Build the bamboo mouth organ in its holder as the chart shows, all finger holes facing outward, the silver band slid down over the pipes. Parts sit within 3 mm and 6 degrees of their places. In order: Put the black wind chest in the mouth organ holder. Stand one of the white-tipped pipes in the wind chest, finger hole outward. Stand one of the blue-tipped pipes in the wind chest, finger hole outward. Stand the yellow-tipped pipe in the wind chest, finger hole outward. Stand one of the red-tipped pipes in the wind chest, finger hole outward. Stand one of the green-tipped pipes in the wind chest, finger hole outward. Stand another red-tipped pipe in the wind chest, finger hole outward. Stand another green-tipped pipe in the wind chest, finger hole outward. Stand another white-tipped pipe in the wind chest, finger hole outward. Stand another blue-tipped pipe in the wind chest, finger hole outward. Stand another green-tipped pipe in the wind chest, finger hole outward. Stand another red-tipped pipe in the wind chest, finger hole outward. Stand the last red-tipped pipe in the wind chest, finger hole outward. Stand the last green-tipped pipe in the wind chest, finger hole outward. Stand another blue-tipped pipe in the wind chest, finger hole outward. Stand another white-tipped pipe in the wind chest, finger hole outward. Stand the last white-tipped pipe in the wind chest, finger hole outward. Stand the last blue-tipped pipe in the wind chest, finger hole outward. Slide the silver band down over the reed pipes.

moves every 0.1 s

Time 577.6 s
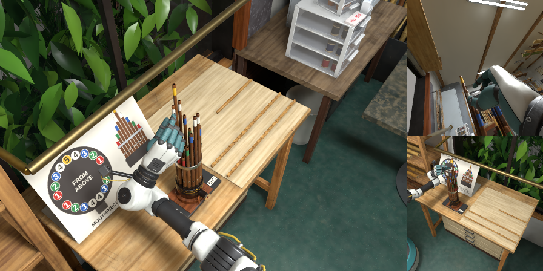C550 R477683421528473592551423462014t515527624i515566626m506544574r490540566l479539559e513713337

R502496503
R501497500
hold
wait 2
R502497502
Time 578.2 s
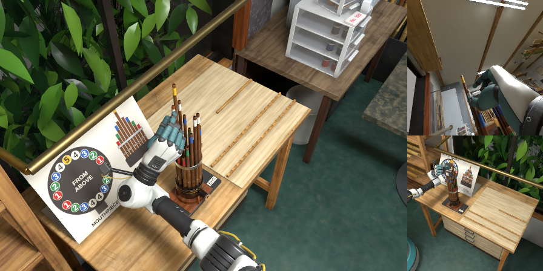C550 R477683422528473592552423462014t515527624i515566626m506544574r490540566l479539559e512712337

R503497505
R503496507
R503496506
R503495506
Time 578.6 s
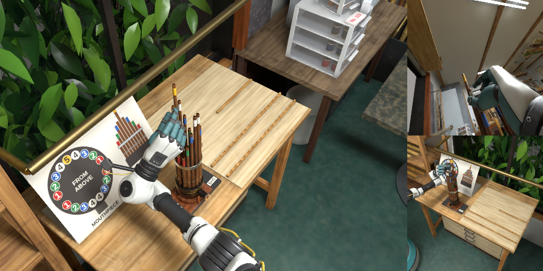C550 R478682425528473592552423462014t515527624i515566626m506544574r490540566l479539559e511710339

R503496504
R502496502
R502497500
R501497499
